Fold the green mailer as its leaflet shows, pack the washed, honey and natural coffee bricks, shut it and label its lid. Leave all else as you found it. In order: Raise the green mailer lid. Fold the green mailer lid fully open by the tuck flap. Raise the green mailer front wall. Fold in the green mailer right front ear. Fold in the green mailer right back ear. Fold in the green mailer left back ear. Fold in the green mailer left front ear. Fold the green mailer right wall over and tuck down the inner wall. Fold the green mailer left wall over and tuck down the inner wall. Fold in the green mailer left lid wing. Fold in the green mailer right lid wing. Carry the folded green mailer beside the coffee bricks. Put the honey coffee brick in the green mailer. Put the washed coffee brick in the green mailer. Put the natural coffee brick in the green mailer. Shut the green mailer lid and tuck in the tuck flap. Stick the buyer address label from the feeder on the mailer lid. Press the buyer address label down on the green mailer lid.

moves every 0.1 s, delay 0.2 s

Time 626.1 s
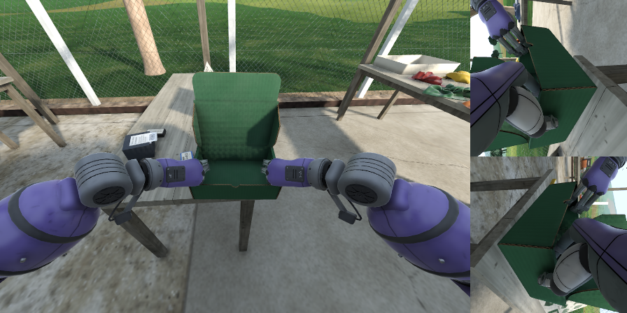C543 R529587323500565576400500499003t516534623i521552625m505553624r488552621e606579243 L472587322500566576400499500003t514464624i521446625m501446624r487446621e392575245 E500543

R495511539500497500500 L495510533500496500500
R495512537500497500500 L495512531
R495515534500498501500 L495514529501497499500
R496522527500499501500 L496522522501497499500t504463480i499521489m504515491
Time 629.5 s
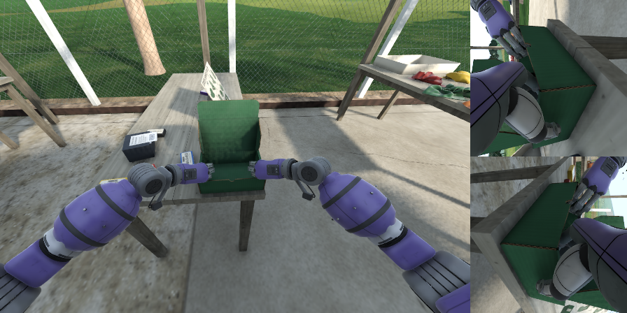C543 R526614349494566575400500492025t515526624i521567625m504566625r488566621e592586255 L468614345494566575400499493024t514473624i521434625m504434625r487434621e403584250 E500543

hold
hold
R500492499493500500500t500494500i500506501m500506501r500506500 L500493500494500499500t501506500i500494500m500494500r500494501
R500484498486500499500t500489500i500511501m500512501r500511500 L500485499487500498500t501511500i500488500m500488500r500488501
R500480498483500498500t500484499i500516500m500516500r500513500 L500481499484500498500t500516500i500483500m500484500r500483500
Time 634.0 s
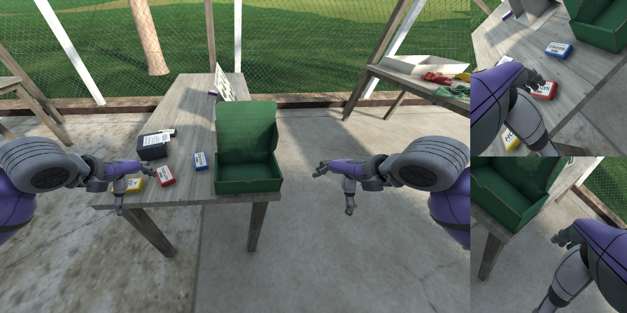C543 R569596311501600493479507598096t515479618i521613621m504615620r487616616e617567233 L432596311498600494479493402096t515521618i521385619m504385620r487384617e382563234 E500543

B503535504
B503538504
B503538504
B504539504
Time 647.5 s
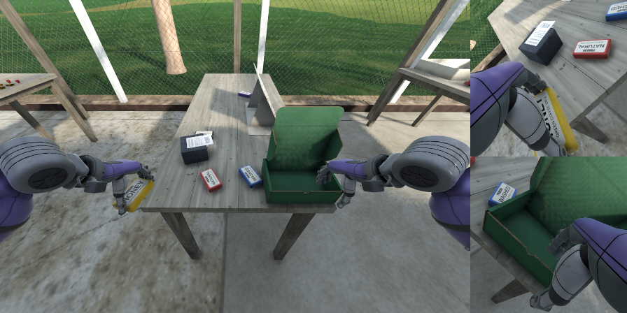C543 R569595311501600493479507598068t515506625i521589625m504588625r488589621e615566233 L431595311498600493479493402096t515514622i521401626m504401626r487402622e379562233 E500543

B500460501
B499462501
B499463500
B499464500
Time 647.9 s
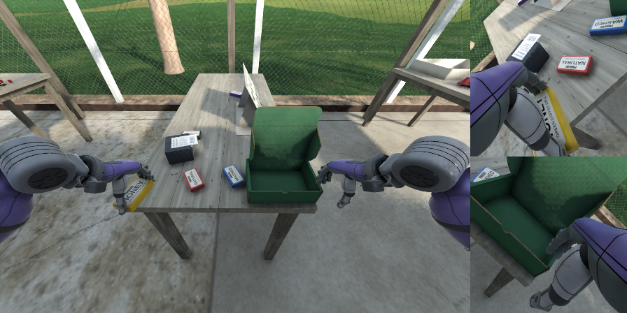C543 R569596311501600493479507598068t515506625i521589625m504588625r488589621e615566233 L431595311498600493479493402096t515514622i521401626m504401626r486402622e379562233 E500543

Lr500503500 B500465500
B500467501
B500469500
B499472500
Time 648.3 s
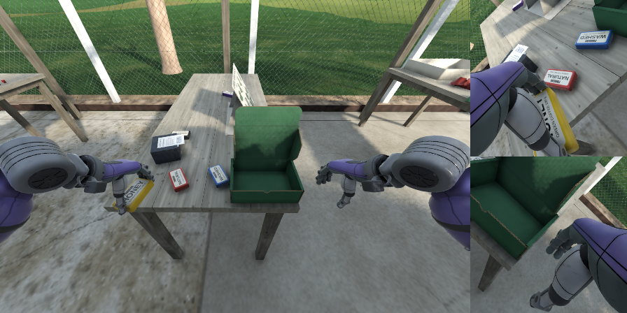C543 R569595311501600493479507598068t515506625i521589625m504588625r488589621e615566233 L431595311498600493479493402096t515514622i521401626m504401626r487402622e379562233 E500543

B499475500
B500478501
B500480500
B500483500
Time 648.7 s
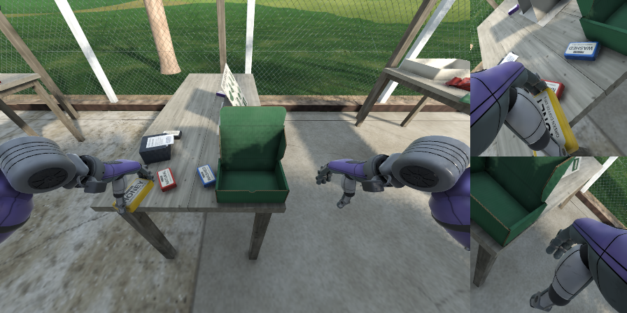C543 R569595311501600493479507598068t515506625i521589625m504588625r488589621e616566233 L431595311498600493479493402096t515514622i521401626m504401626r487402621e380562233 E500543

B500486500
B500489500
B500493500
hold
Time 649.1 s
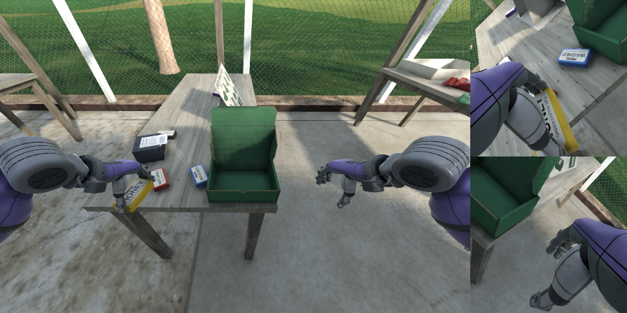C543 R569595311501600493479507598068t515506625i521589625m504588625r488589621e617566233 L431595311498600493479493402096t515514622i521401626m504401626r487402621e380562233 E500543

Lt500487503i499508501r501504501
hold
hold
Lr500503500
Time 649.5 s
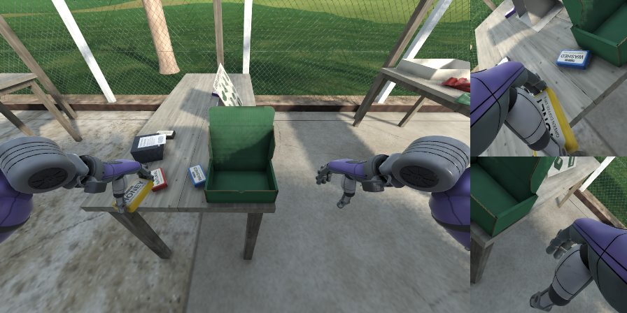C543 R569595311501600493479507598068t515506625i521589625m504588625r488589621e618566233 L431595311498600493479493402096t515514622i521401626m504401626r487402622e381562233 E500543

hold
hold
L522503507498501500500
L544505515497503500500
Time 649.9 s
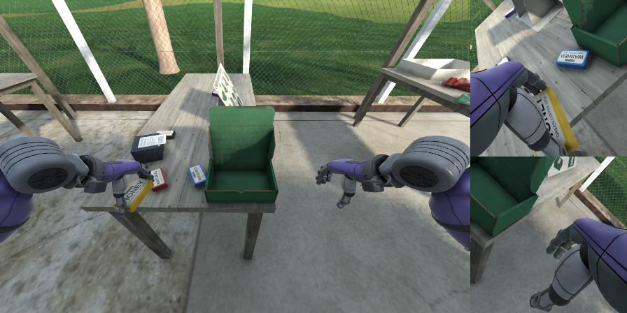C543 R569595311501600493479507598068t515506625i521589625m504588625r488589621e617566233 L431595311498600493479493402096t516514622i521401625m504401626r487402622e381562233 E500543

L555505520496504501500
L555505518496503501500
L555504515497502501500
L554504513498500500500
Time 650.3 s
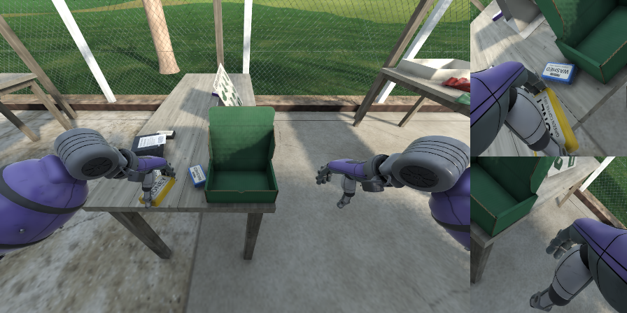C544 R569595311501600493479507598068t515506625i521589625m504588625r488589621e617566233 L449598316497599488475488404096t516514622i521401625m504401626r487402622e391572247 E500543

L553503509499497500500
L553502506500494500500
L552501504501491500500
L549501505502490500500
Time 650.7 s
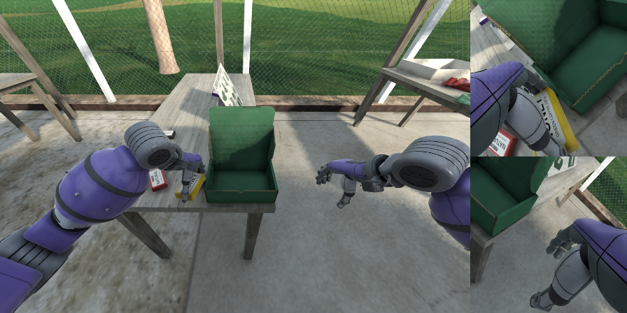C543 R569595311502600493479507598068t515506625i521589625m504588625r488589621e617566233 L472599321497599485477485404096t516514622i521401625m504401626r487402622e410580264 E500543

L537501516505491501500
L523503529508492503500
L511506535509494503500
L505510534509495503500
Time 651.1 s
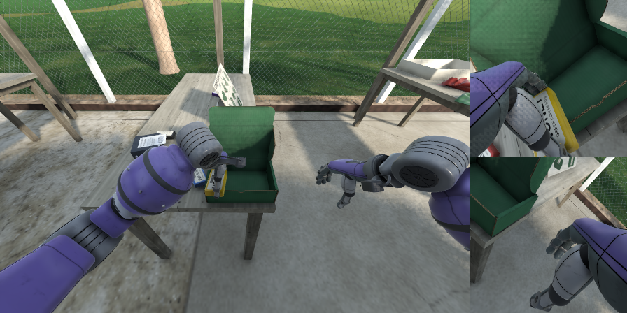C543 R569595311501600493479507598068t515506625i521589625m504588625r488589621e617566233 L490600327497599490491489401096t516514622i521401625m504401626r487402622e428583274 E500543

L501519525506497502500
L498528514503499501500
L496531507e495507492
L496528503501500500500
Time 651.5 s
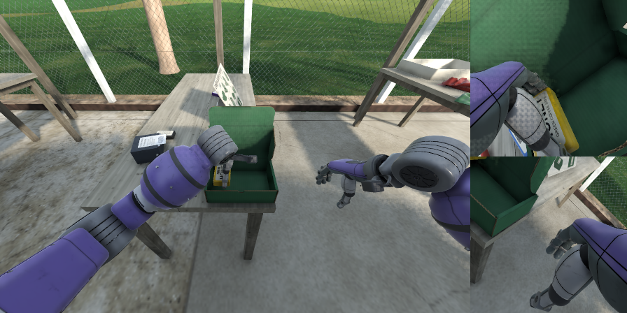C543 R569595311501600493479507598068t515506625i521589625m504588625r488589621e617566233 L492606339493600499498499400096t516514622i521401625m504401626r487402622e434582277 E500543

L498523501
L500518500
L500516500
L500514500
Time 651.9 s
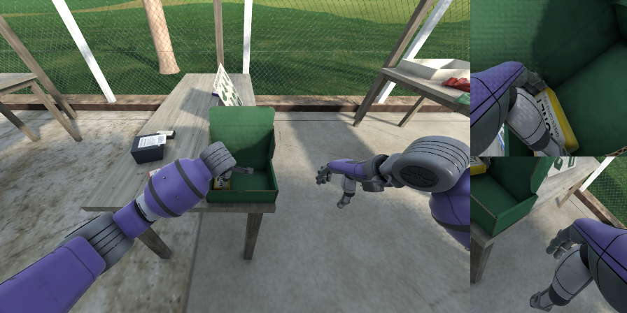C543 R569595311501600493479507598068t515506625i521589625m504588625r488589621e617566233 L491617341493600500498500400096t516514622i521401625m504401626r487402622e433585273 E500543

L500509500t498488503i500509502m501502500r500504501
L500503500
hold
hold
